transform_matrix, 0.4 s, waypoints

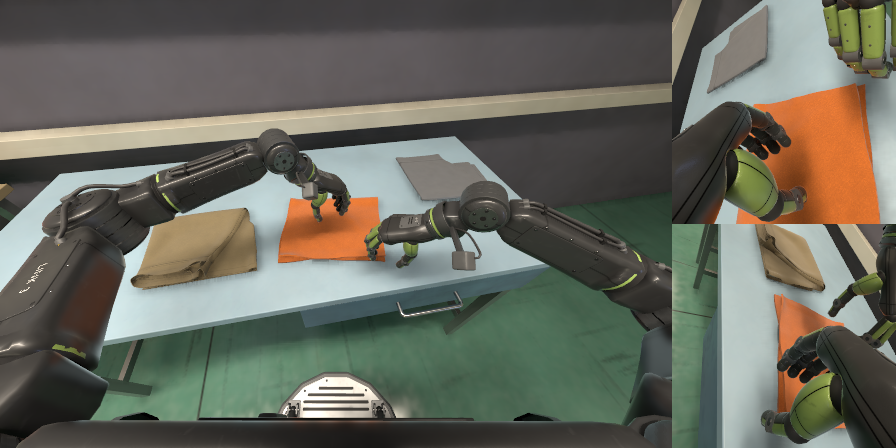R 378 -116 940, -1 8 -100, 35 94 7, 45, tips 15 17 125, 21 77 125, 4 77 125, -12 78 122, -28 79 110. L 507 14 954, -2 4 -100, -47 88 4, 46, tips 15 -16 124, 21 -77 126, 4 -77 125, -13 -78 122, -28 -79 109. Base. Head 0 49. Camera 101 -1 1377, 66 0 -75, 0 -100 0
right matrix: -0.938 0.347 -0.010 0.378 0.346 0.935 0.079 -0.116 0.037 0.071 -0.997 0.940; gripper: 0.045; thumb: 0.015 0.017 0.125; index: 0.021 0.077 0.125; middle: 0.004 0.077 0.125; ring: -0.012 0.078 0.122; little: -0.028 0.079 0.110
left matrix: -0.884 -0.467 -0.015 0.507 -0.467 0.883 0.036 0.014 -0.003 0.039 -0.999 0.954; gripper: 0.046; thumb: 0.015 -0.016 0.124; index: 0.021 -0.077 0.126; middle: 0.004 -0.077 0.125; ring: -0.013 -0.078 0.122; little: -0.028 -0.079 0.109
base: 0.000 0.000 0.000
head: 0.001 0.850

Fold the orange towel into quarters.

right matrix: -0.998 -0.058 -0.010 0.369 -0.059 0.995 0.086 -0.083 0.005 0.086 -0.996 0.940
left matrix: -0.973 -0.229 -0.010 0.541 -0.229 0.972 0.054 -0.050 -0.003 0.055 -0.998 0.940; little: -0.028 -0.080 0.109
base: 0.000 0.000 -0.001
head: 0.003 0.850
